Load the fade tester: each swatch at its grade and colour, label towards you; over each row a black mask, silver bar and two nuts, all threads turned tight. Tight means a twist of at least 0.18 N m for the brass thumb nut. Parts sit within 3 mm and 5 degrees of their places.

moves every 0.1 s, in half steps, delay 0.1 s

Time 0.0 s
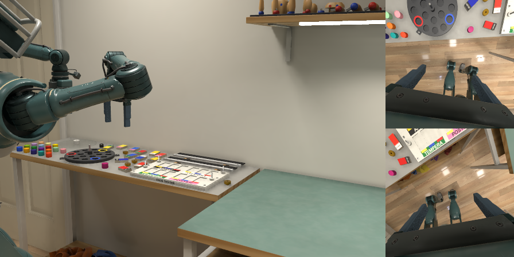C512 R439572603499600500569500428110e465528533 L371572666500600499568499427110e298504678

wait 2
L498498505
L492498514502498499500
L485496521504496499500e483498494
L479494528506496500500e477494490
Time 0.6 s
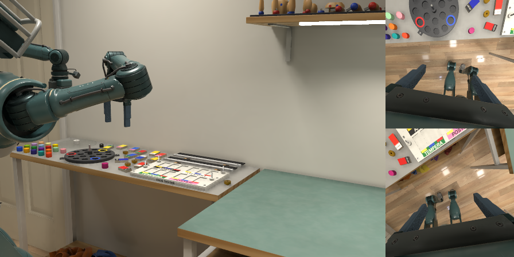C512 R439572603499600500569500428110e465528533 L370571668500600500569500428110e297504678

L475490535506494500500e470496488
L469490542506494500500e465500488
L462490547508492499500e458502486
L457490549508492499500e453504484
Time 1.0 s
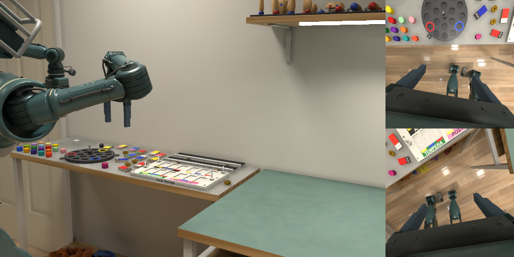C512 R439572603499600500569500428110e465528533 L364570676501600505572502431110e291504676

L451492549506492498500e448508482
L446494549506492498500e445512481
L440498549506492498500e443518481
L438502546504492499500e444524483
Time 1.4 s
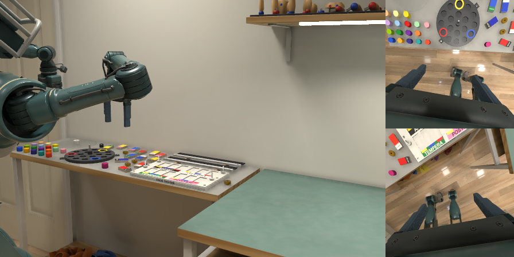C512 R439572603499600500569500428110e465528533 L354568686502600509576504435110e280506672

L437506542501494497500e444532483
L439512537499496498500e447538484
L441518531499498498500e452542487
L446526526497500497500e455548490
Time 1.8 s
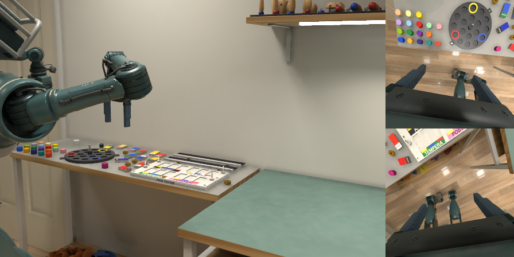C512 R439572603499600500569500428110e465528533 L341570694505599509578502438110e267513669

L454532520495502498500
L463536515495506498500
L473540508494510496500e475558501
L482544503492514497500e481564507
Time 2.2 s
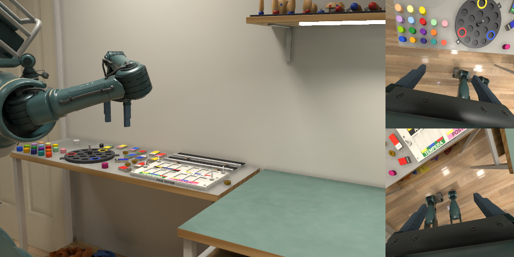C512 R439572603499600500569500428110e465528533 L332577698508600505576497435110e259523667

L492546501493516498500e490564513
L501544497496520500500e497558514
L510542494496522500500e505552517
L516540492496524500500e512548521
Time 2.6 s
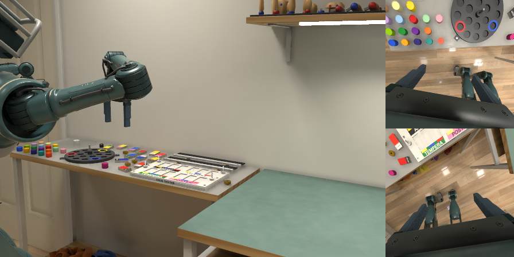C512 R439572603499600500569500428110e465528533 L331586698510599500567493426110e256537669

L521534494496526501500e518542525
L525530492499526503500e523536525
L527528492499526503500
L527524492501526502500
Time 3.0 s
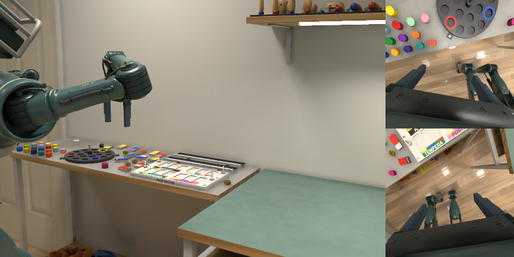C512 R439572603499600500569500428110e465528533 L336594696509600496551492415110e259546674

L526518494501526504500e525520520
Re500494500 L524514495502524506500e525512520
Re498498501 L522510496504522505500e524506518
L521508498506520504500e523506519
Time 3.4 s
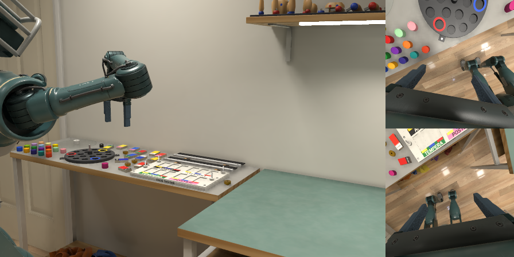C512 R439572603499600500569500428110e465527533 L341597695505600496534494406110e265550679

L516506498504518505500e521504515
Re499498498 L514504499504514505500e518498512
L511502500503512503500
L508502499503510501500
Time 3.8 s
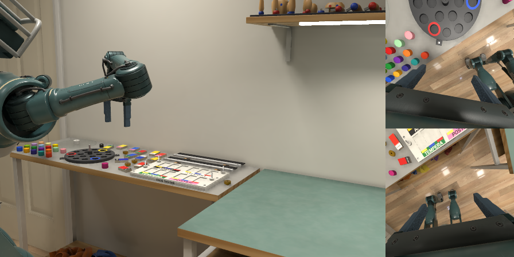C512 R439572603499600500569500428110e465527533 L345598695501600499522499403110e270551682

L506502498501506502500
hold
hold
hold
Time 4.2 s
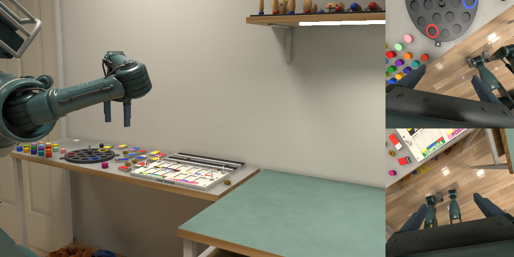C512 R439572603499600500569500428110e465527533 L346599694500600500519500402110e271551683

B502498500
B508494500
B515488500
B523483499
L503500501 B530477499
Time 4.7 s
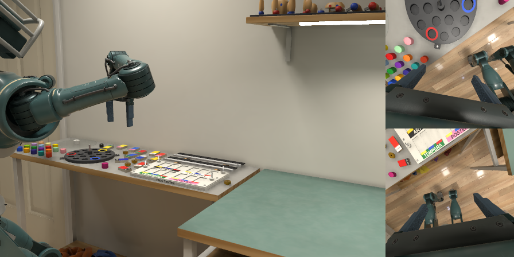C512 R442572603500600500569500428110e469527533 L349599695500600500519500402110e275551683

B536472499
B541469499
B544467499
B547465499
